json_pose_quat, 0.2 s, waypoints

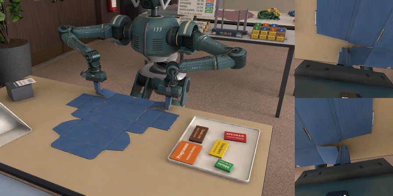R 336 -207 13, 1 6 -100, 1 -100 -6, 0. L 333 216 13, 3 -8 -100, 1 -100 8, 0. Base. Camera 1532 695 709, -80 -40 -45, -44 90 -1
{"right": {"position": [0.336, -0.207, 0.013], "rotation": [0.030, -1.000, -0.005, -0.003], "gripper": 0.000}, "left": {"position": [0.333, 0.216, 0.013], "rotation": [0.041, 0.999, 0.004, 0.013], "gripper": 0.000}, "base": [0.000, 0.000, 0.000]}

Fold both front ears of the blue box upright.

{"right": {"position": [0.335, -0.199, 0.024]}, "left": {"position": [0.333, 0.207, 0.021], "rotation": [0.042, 0.999, 0.004, 0.013]}}
